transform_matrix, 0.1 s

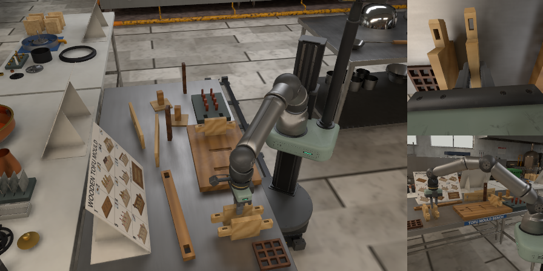R 701 -22 80, 0 0 -100, -78 -63 0, 18. Base. Camera 1421 211 969, -71 -36 -61, -45 90 -1
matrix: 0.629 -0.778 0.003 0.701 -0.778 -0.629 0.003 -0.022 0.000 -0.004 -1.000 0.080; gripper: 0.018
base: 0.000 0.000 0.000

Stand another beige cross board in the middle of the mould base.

matrix: 0.629 -0.778 0.003 0.701 -0.778 -0.629 0.003 -0.023 0.000 -0.004 -1.000 0.084; gripper: 0.000
